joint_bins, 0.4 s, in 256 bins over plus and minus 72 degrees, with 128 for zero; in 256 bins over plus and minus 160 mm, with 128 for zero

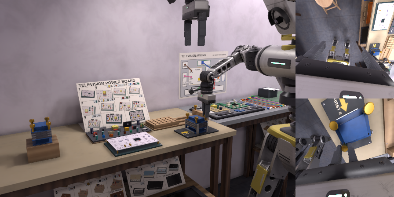R joints 80 115 -107 134 -106 69 -164, 198 -420 104, 0 0 -100, 11 -99 0, 19. L joints 142 1 -121 58 -32 99 -133, 441 10 492, 0 0 -100, 0 -100 0, 110. Torso joints 458. Base. Camera 746 800 489, -18 -96 -22, -98 19 -2

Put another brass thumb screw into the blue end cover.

132 128 125 128 128 130 195 23 128 128 128 128 128 128 128 255 128 128 128 128
